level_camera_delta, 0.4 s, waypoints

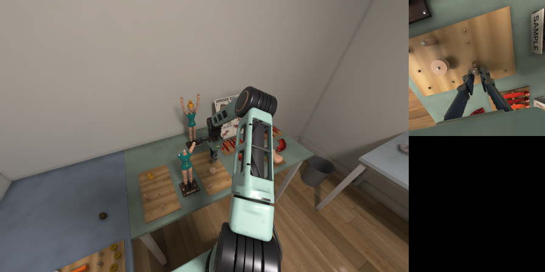R 56 727 642, 1 100 1, -42 -1 91, 18. Base. Camera 766, 0 64 76, 100 0 0

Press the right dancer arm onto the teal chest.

R481365479500500500482
